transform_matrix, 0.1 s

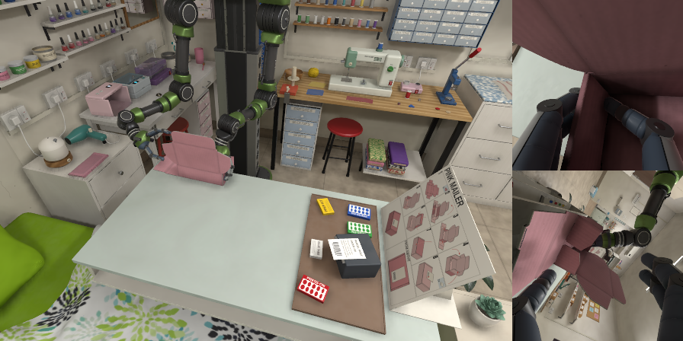R 508 -195 392, 9 99 -6, -60 10 79, 109, tips 0 -63 146, 12 63 147, -12 62 147. L 605 124 338, 67 36 -65, 3 -89 -46, 4, tips 0 15 142, 12 -8 147, -12 -5 143. Base. Camera 1513 447 1156, -76 -15 -63, -21 98 2
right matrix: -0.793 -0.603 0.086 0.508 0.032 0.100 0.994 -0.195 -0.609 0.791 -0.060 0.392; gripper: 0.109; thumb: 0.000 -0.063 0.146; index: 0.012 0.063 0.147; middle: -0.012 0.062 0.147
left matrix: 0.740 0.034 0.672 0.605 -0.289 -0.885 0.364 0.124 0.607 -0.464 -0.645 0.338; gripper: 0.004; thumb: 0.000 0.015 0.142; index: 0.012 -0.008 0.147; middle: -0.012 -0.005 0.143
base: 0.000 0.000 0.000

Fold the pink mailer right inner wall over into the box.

right matrix: -0.887 -0.388 0.250 0.490 0.291 -0.051 0.955 -0.223 -0.358 0.920 0.158 0.390; gripper: 0.088; thumb: 0.000 -0.051 0.146; index: 0.012 0.052 0.147; middle: -0.012 0.050 0.147
left matrix: 0.740 0.029 0.672 0.605 -0.301 -0.879 0.369 0.124 0.602 -0.475 -0.642 0.336; gripper: 0.000; thumb: 0.000 0.006 0.140; index: 0.012 0.026 0.122; middle: -0.012 0.008 0.134
